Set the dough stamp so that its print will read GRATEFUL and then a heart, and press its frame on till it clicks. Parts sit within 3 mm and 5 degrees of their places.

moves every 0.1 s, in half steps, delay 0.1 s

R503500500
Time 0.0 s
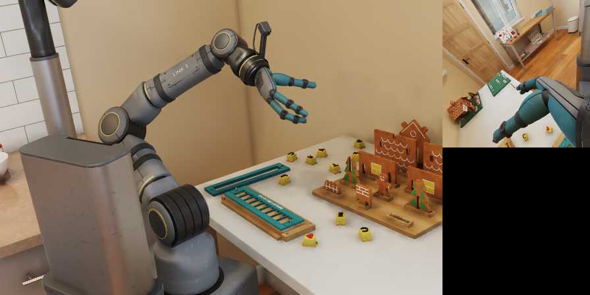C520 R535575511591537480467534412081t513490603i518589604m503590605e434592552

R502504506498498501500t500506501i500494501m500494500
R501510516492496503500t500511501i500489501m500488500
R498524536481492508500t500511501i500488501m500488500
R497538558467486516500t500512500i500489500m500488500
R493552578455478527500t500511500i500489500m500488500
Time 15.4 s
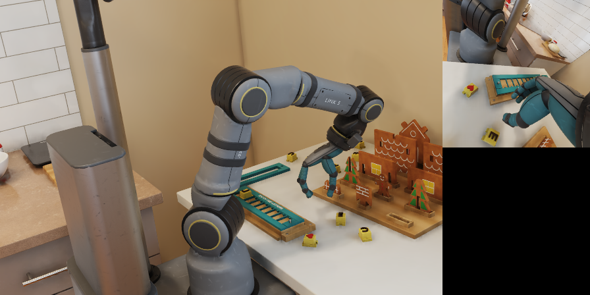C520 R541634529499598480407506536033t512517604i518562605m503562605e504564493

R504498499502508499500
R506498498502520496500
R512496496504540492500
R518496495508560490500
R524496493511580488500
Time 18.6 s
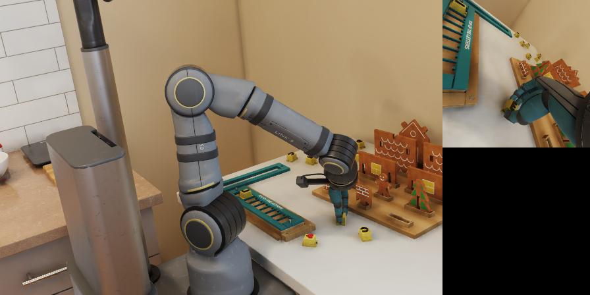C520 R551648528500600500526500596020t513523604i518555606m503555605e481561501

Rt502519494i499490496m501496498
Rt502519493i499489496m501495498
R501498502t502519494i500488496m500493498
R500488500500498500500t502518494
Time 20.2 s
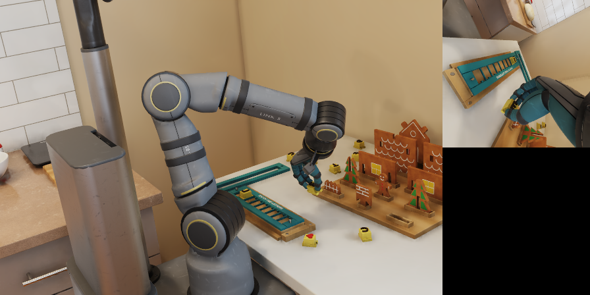C520 R536631534526595519434503575017t513525604i518554605m503555605e469563504

R435498529481394484500e491500491
R435500529478396489500e503498490
R434502531472396498500e519494489
R435504533462400509500
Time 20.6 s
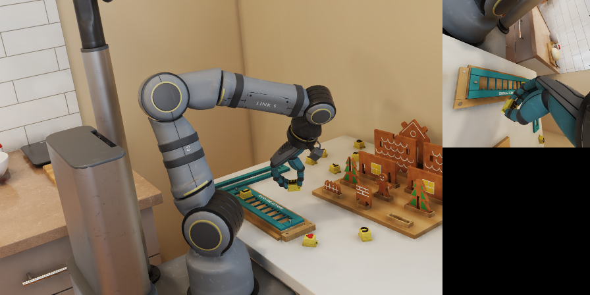C520 R526630538523594524405516528017t513525604i518554605m503555605e468563502

R436506535457404518500
R438512536456414521500
R441520534462424519500
R455528527473444514500
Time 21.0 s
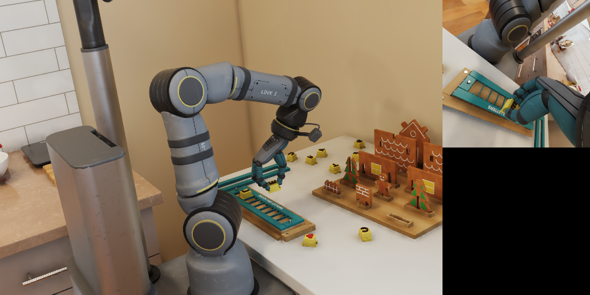C520 R514632543505599509405508469017t513525604i518554605m503555605e482561500

R473532517486464508500
R489526508
hold
hold
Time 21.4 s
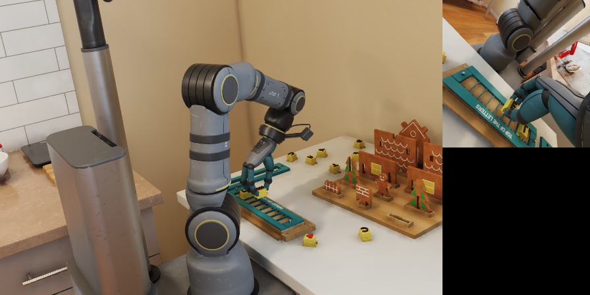C520 R509636546500600501413500450017t513525604i518554605m503555605e491561500

R502502499
hold
hold
hold
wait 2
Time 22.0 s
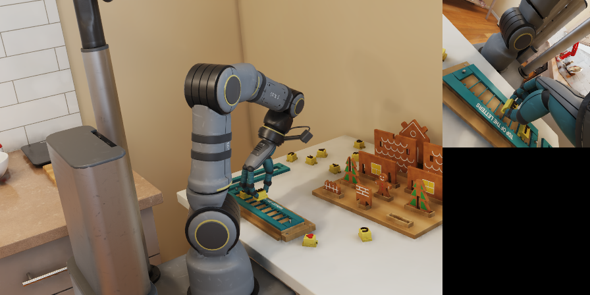C520 R509637546500600501414500450017t513525604i518554605m503555605e491561500

R502508499498498501500
R502516499
R503522500
R503524500
R503522500
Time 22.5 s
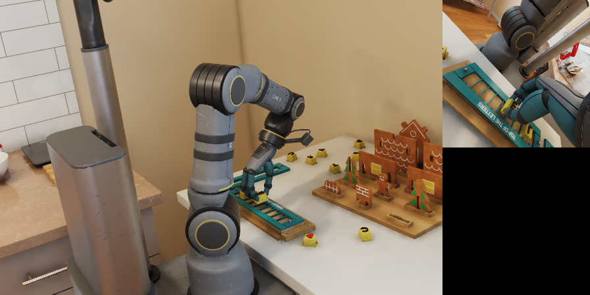C520 R509640546500600500414500449017t513525604i518554605m503555605e495562500

R502520499
R502516499
R502514499
hold
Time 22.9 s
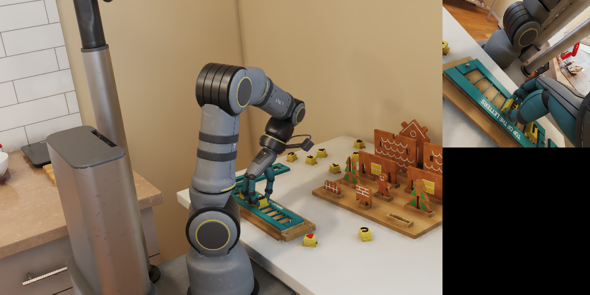C520 R509643546500600500414500449017t513525604i518554605m503555605e497562500

hold
R502502499
hold
hold
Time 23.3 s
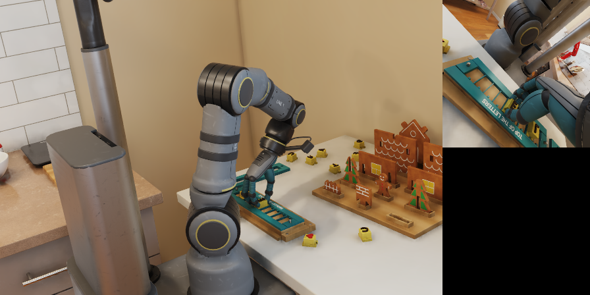C520 R509643546500600500414500449017t513525604i518554605m503555605e497562500

R500502500t501510498i499494499m500496499
R500504500t501500500i500499500m500499500
Rt500499500i500501500m500501500
R502500499t500499500i500502500m500502500
R502496499t500499500i500502500m500503500
R502490499t500498500i500503500m500503500
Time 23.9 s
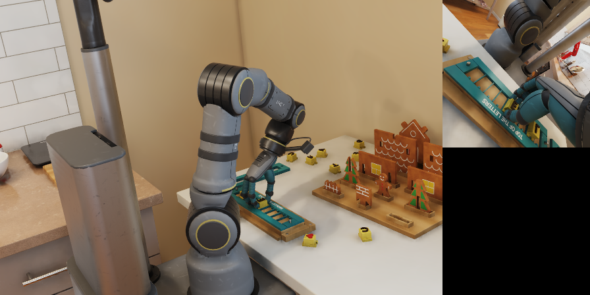C520 R509644546500600500414500449022t513523604i518557605m503557605e497562500

R502482499t500495500i500505500m500505500
R502472503502502499500t500495500i500504500
R514456520507510495500
R527444542516522491500
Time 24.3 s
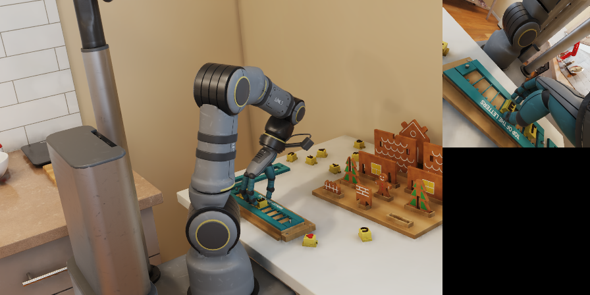C520 R509640546500600501414501450031t513518604i518561605m503561605e495562500

R544448569531538488500
R554462591546552485500
R565478606552564488500
R570488614551572493500
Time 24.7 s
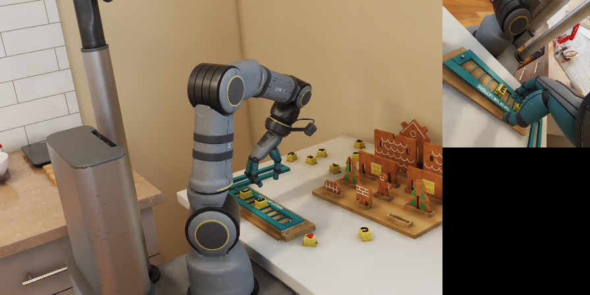C520 R515634557507599516406512468032t513518604i518561605m503562605e493562500

R575494621543580502500
R575498625534584513500
R577500627529586521500
R575500628524586524500
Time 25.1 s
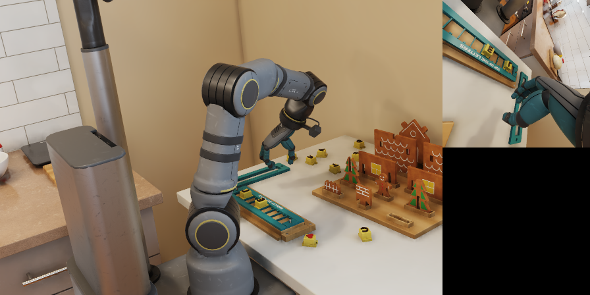C520 R527632579517593532402512517032t513517604i518561605m503562605e503564500

R575500628515586529500
R576500630503582532500
R576504630483578539500
R574512627465570541500
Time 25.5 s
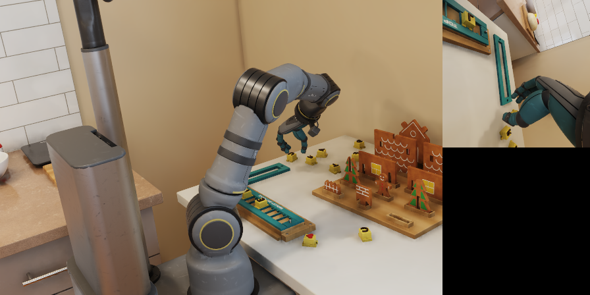C520 R538632598515595528418496557032t513517604i518561605m503562605e516571506

R567528617457562540500
R557544602456552531500
R538552571468538520500
R521550541480524509500
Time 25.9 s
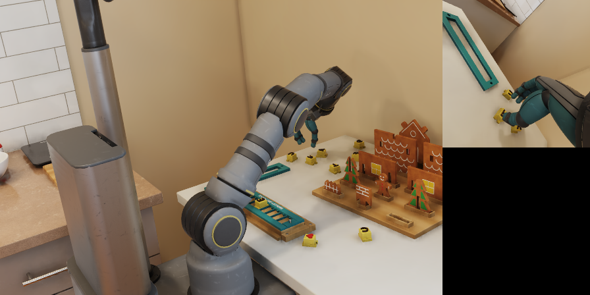C520 R547637614501600504439498579032t513517604i518561605m503562605e525587526

R510536518
R503520505
hold
hold
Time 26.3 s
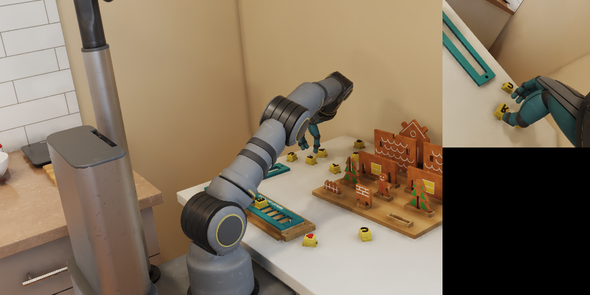C520 R548641616500600500443500582032t513517604i518561605m503562605e525591529

hold
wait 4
R500512500
R500526500
R500534497
